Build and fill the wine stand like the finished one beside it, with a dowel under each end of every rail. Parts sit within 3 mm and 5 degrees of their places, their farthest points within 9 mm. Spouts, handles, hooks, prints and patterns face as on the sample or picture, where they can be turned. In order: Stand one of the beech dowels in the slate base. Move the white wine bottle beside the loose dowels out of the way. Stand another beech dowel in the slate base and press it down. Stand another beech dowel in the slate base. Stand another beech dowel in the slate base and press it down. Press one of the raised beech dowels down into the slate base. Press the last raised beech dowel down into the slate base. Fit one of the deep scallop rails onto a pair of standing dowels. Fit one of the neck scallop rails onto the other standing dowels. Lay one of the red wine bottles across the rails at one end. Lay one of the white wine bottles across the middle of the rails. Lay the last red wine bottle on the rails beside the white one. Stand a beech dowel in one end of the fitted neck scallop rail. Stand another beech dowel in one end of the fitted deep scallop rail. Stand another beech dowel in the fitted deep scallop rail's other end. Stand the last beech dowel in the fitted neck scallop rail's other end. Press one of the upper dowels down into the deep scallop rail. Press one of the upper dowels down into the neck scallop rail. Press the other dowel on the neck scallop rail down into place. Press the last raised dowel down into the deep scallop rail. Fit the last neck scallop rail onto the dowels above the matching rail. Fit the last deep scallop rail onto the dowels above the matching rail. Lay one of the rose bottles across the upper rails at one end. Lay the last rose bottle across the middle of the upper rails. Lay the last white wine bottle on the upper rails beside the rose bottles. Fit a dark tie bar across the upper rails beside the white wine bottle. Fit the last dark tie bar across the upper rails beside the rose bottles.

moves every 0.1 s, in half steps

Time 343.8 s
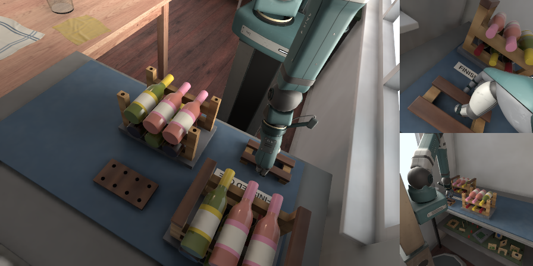C554 R571648327530594515456528415018t515524624i515570625m506543574e567505364

hold
Rt500505500i500496500
Rt500504500
Rt500499500i500499500
Rt500503499i500498499
Rt500506498i500495499m500500497
hold
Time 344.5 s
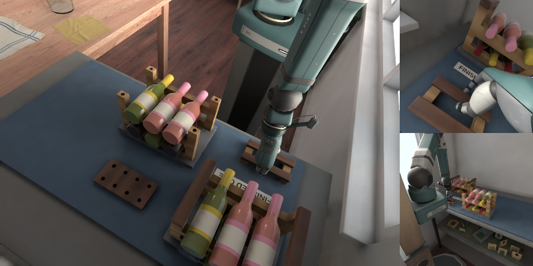C554 R571648327530594515456528415013t515528624i515568625m506543574e567505364

Ri501494499m500500497
Rt501505499m500500497
Rm500500497
Rm500500497
R500498500m500500497
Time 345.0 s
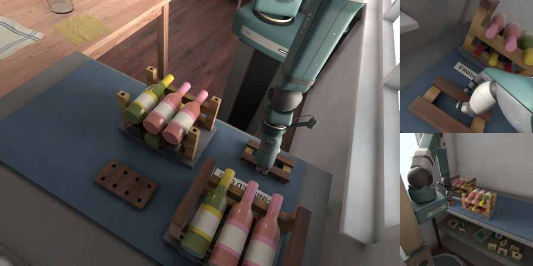C554 R571648327530594515456528415012t515529624i516567625m506544568e567505364

R500486500
R500472500m500500497
R500456500
R500444500501502499500
R499426501503506497500
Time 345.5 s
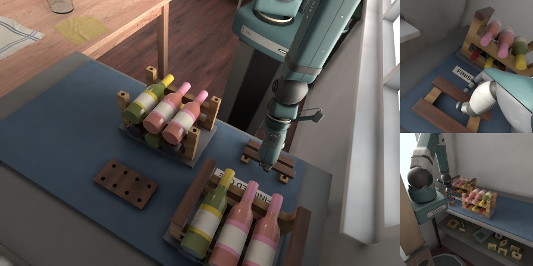C554 R571640327530594515455528415012t515529624i516567625m506544565e567498370

R499410501504510496500
R493396504504512496500
R483390509505516494500
R467394515505524494500
R447408524507530493500
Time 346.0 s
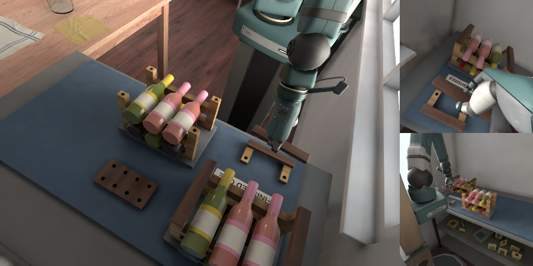C554 R568614328536592514446533423012t515529624i516567625m506544565e567482392

R425436536505536494500
R407464544505542494500
R394486549505546494500
R390496550505546494500
R387500550504546496500
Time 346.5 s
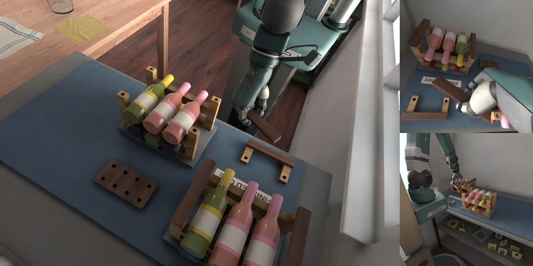C554 R546604338544590502424539449012t515529624i516567625m506544565e562477406

R386500552504548496500
R384500553503548494500
R384502550503548494500
R384502550503546494500
R383502552501544496500
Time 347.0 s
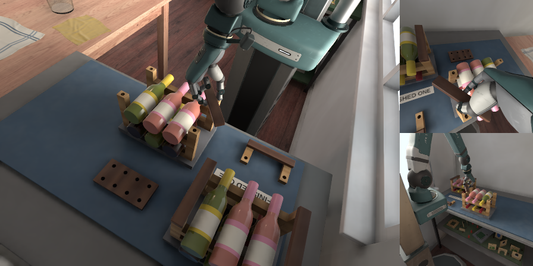C554 R519604350546587486412544485012t515529624i516567625m506544565e554477409

R384500553501544496500
R386500555501544496500
R387502553501540496500
R387502553501538496500
R390502553501538496500
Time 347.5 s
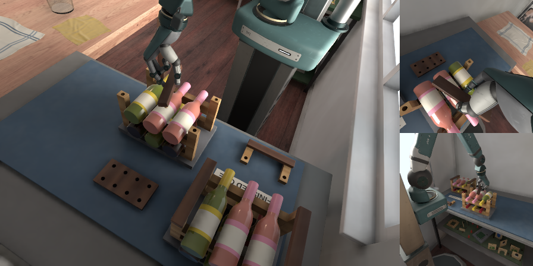C554 R492603361542586470414548518012t515529624i516567625m506544565e543480410

R393504553500536497500
R405506545500530497500
R421510538500524497500
R444514527500516497500
R467518518500510500500
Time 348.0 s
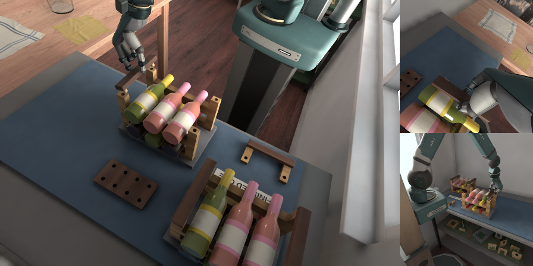C554 R470605371537584461423551538012t515529624i516567625m506544565e532485411

R486512509500506500500
hold
hold
hold
R503504503500500503500
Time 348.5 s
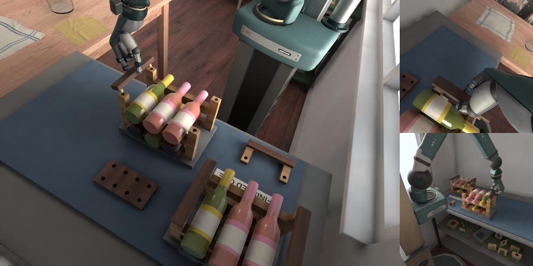C554 R468607372536584460424551540012t515529624i516567625m506544565e530486411

R506508503499500504500
R506508503
R503508500
R500508500
R500508500
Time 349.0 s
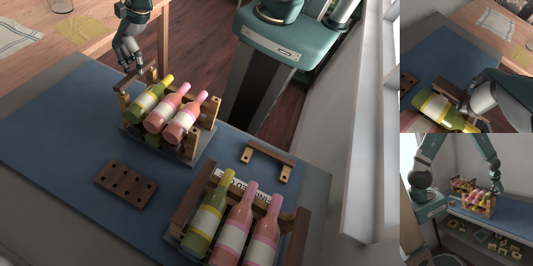C554 R469609372534585459423550539012t516529624i516567625m506544565e530486411

hold
hold
R500502500
hold
Rt500504499i500496499m500501500
Rt500501500i500499500
Rt500499500i500501500m500499500
Rt500498500i500503500m500499500
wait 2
Rt500498500i500499500m500500502
Rt500498500i500500501m500500505
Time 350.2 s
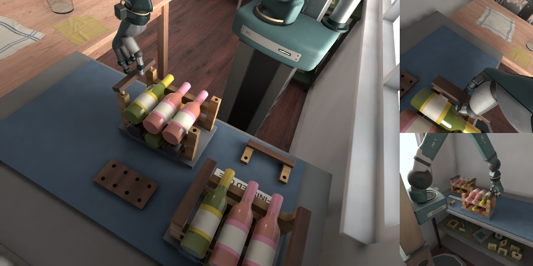C554 R469609372534585459423550539015t515526624i516569625m506543565e530486411

Rt500498500i499500500m500500506
Rm500500506
Rm500500505
R500498500m500500502
R499490501t500499500m500501502
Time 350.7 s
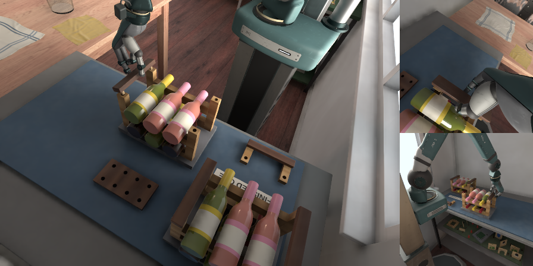C554 R469609372534585459423550539017t515524624i515570625m507543573e530486411

R494482503500502500500t500504500i500496500
R493482504501500499500
R493486502503500497500i500496500
R493494502503498494500t500503500i501496500
R493500502504498493500t500508498i501491498m500500499
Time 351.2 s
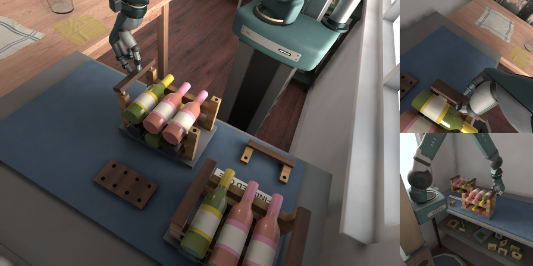C554 R468606373536584460424551540011t515528624i515566625m507544574e530486412

R494502500504496493500t502521493i504479492m500500497
R494502500504496493500t504533486i506468485
R496502502504496493500t503526489i504475488m500500497
R493502502504496493500t502516493i502485493m500500497
R493502502504496493500t499487504i498514505m500500502
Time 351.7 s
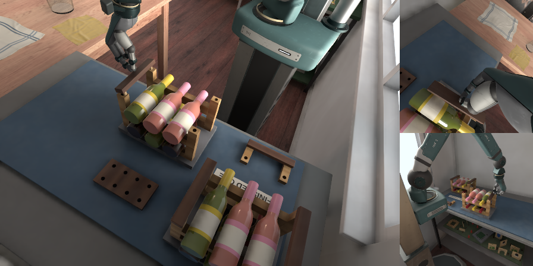C554 R467606373543583464426555539000t516542621i518551621m507544570e527488411

R494504500504496493500i498514504m500500504
R494502500504496493500t499487503
R494502500504496493500i498505501
R494502500504498493500t500498500
R496504502504498493500
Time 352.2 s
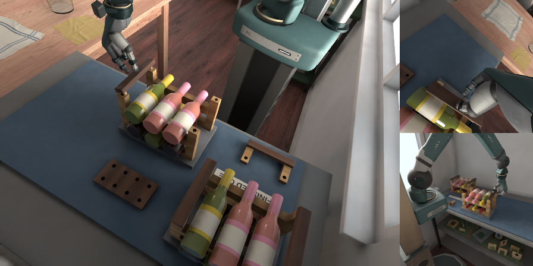C554 R465607373549581469429558539010t515529624i516564626m507544574e524490409

R497506500503496494500
R500508500501496496500t500501500
R501510499
R504510498
R507508496500502500500
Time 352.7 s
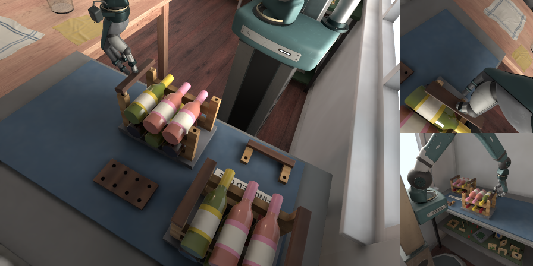C554 R465608373552580471430560538010t515529624i515564626m507544574e522492408

R511508494
R511514494t501503500
R508520497t501505500
R504526498
R504530498t502509499
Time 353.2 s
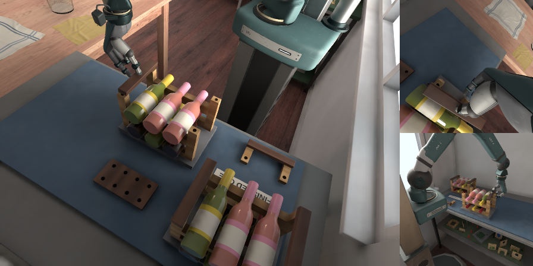C554 R467610373552580470430560539018t513522625i515564626m507544574e521492408

R504528498t503513498
Rt504518498
Rt504521497
R507524496500500500500t504524497
Rt505526496
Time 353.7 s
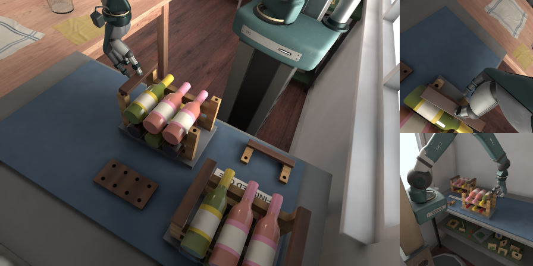C554 R466611373553580471431560539021t513518626i515564626m507544574e521493408

Rt505528495
Rt506530494
R510520495t506532493
R512518493499498501500t506534492
R512516493t506534491
R511514494t506533490
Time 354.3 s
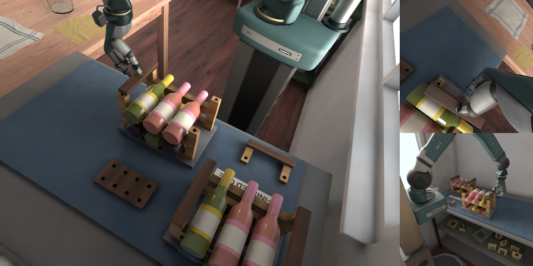C554 R467610372553580471430560538012t514528625i515564626m507544574e522492408

R508510494t507529490
R504508496t506527491
R500504497t506525491
R500502497500500500500t506522492
Rt506519493
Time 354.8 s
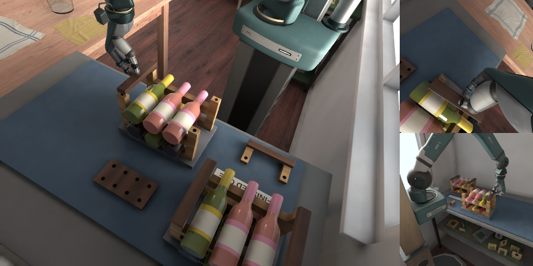C554 R468608372553580471430560538000t516540622i515564626m507544574e523491408

Rt505514494
Rt504509496
R500510497t504506497
Rt503502499
R501510499t503499500
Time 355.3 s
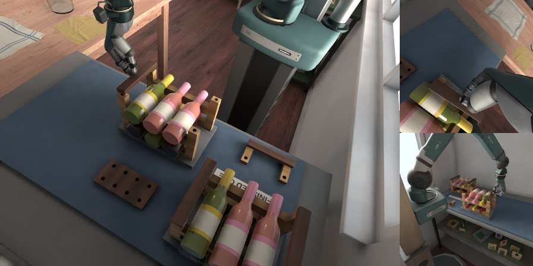C554 R468608372553580471430560538000t517545620i515564626m507544574e523491408

Rt502495502i500501500
R501506499t501480503i499513500
R501500499t501472504i500516500
R500494497t500471502
R496490499t497484501
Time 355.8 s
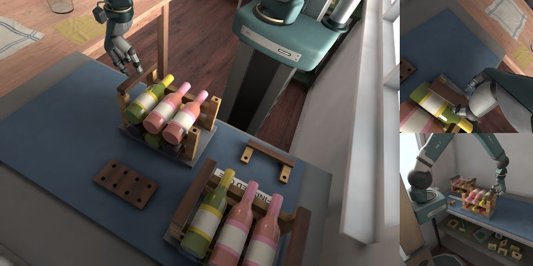C554 R468607372553580471430560538031t518516624i515580626m507544574e523491408

R494494495500502500500t497495500i500501500
R491500489
R491504486
R491504486
R493504488
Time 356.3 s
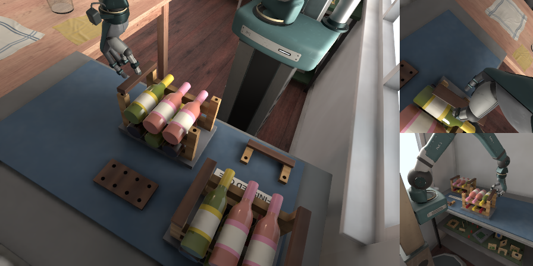C554 R466607369553580471430560539033t516514624i515580626m507544574e522492407

R494504486500502500500
R498506482
R502506477
R506506473
R508506474
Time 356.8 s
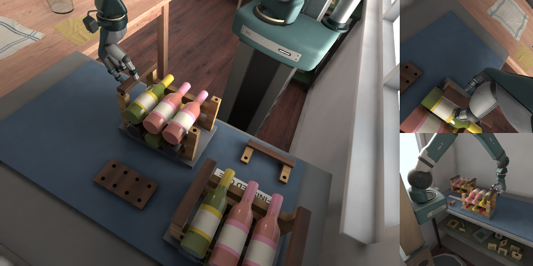C554 R466609363553580470431560540033t516514624i515580626m507544574e521494404

R506512481
R504516490
R503520494
R500520497
R500514500
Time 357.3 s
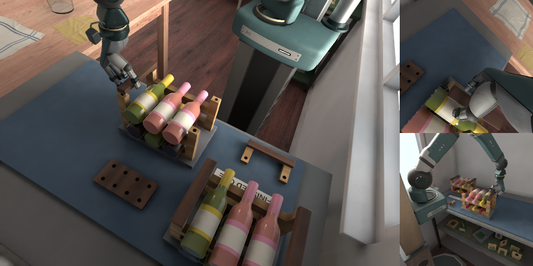C554 R467613361553580470431560540033t516514624i515580626m507544574e520496402

R500506500
hold
hold
R497500503
R494500503500502500500
R493500504
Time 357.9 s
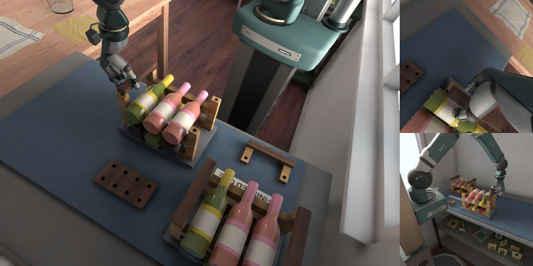C554 R466613362552580470431560540033t516514624i515580626m507544574e520496402

R493500504
R493500504
R494500503500502500500
R494500503
R492500503
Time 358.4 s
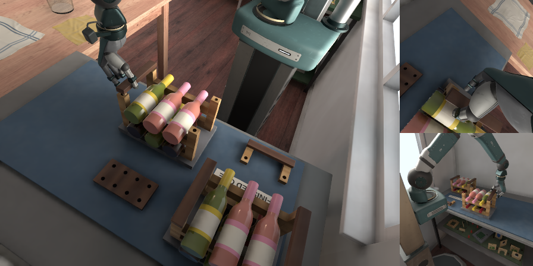C554 R465613362552580470431560541033t516514624i515580626m507544574e519497402

Rt499501500
hold
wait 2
R500498500
R500496500
R501490501t500502500
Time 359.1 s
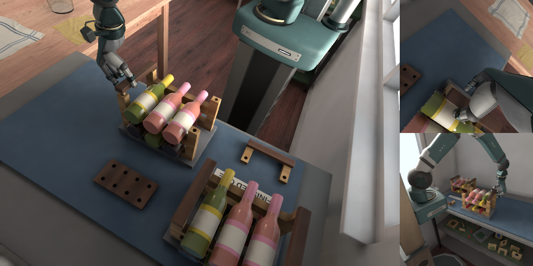C554 R464613363552580469431560541033t515514624i515580626m507544574e519497402

R501486501
R497482503500498500500t500501500
R492484506t500499500
R486490509t500499500
R482498510
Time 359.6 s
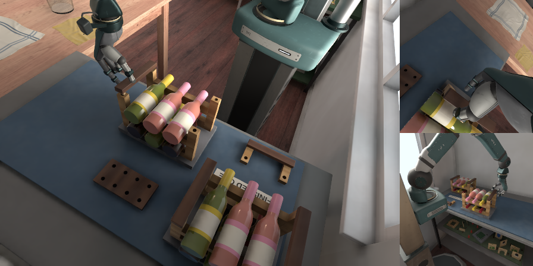C554 R463609364552580470431560540032t515515624i515580626m507544574e519496404

R482502510
R483504509
R490506507
R496508504
R499508501
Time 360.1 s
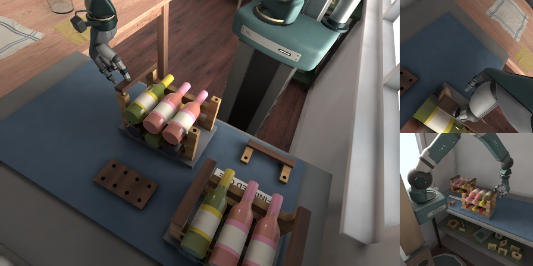C554 R459611366552580470431560540032t515514624i515580626m507544574e517497404

R497506500
R497506500
R499508501
R499506501t501502500
Rt501504500
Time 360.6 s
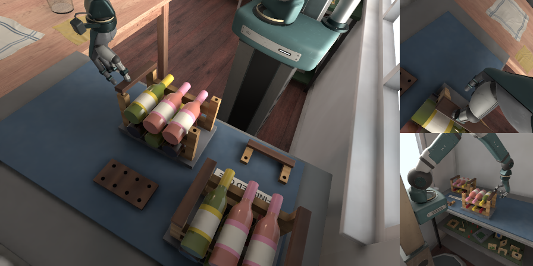C554 R459612366552580470431560540036t515511624i515580626m507544574e516498404

hold
Rt501506500
hold
R499508499t501507500
R497512500t500507500
R497516500t500508500
R499518501499502501500t500510500
R496514502
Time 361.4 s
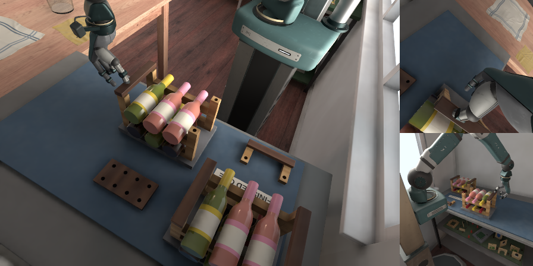C554 R458614366552580470431560540035t515512625i515580626m507544574e515499404

R499514501
R500514500500500500500t500510500
hold
Rt501513499
Rt501515499
hold
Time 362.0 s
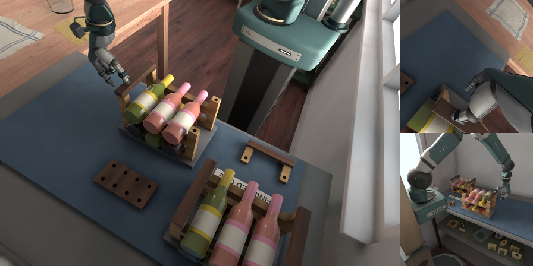C554 R458614367552580469431560541037t515509625i515580626m507544574e515500404

Rt501516499
R504502498t501517499
R507496498t501518498
R511492505t500517498
R515492514t500515498
R519496523
